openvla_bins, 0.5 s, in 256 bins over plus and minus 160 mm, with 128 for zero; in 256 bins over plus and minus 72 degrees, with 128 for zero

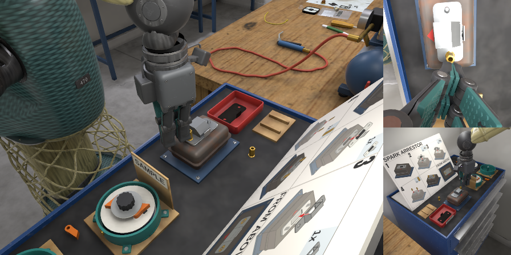R -30 12 511, 5 75 66, 46 57 -68, 0. Camera 438, -5 -74 -67

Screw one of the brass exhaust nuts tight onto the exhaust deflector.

128 129 128 128 128 128 46
